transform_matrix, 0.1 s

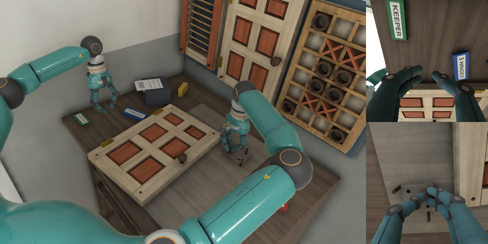R 596 -319 47, 0 0 -100, 54 84 0, 0, tips 0 -10 146, 12 8 148, -12 5 147. L 622 169 84, -12 -18 -98, 85 -52 -1, 18, tips 0 18 146, 12 -17 147, -12 -17 147. Base. Camera -128 -286 742, 75 16 -65, 25 -97 6
right matrix: -0.842 0.540 -0.003 0.596 0.540 0.842 -0.002 -0.319 0.002 -0.003 -1.000 0.047; gripper: 0.000; thumb: 0.000 -0.010 0.146; index: 0.012 0.008 0.148; middle: -0.012 0.005 0.147
left matrix: 0.511 0.852 -0.115 0.622 0.833 -0.523 -0.177 0.169 -0.211 -0.005 -0.977 0.084; gripper: 0.018; thumb: 0.000 0.018 0.146; index: 0.012 -0.017 0.147; middle: -0.012 -0.017 0.147
base: 0.000 0.000 0.000

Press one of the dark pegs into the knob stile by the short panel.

right matrix: -0.842 0.540 -0.004 0.596 0.540 0.842 -0.002 -0.319 0.002 -0.004 -1.000 0.050; thumb: 0.000 0.000 0.141; index: 0.012 -0.001 0.143; middle: -0.012 0.000 0.143
left matrix: 0.511 0.852 -0.115 0.622 0.833 -0.523 -0.177 0.169 -0.211 -0.005 -0.977 0.083; thumb: 0.000 0.018 0.145; index: 0.012 -0.017 0.146
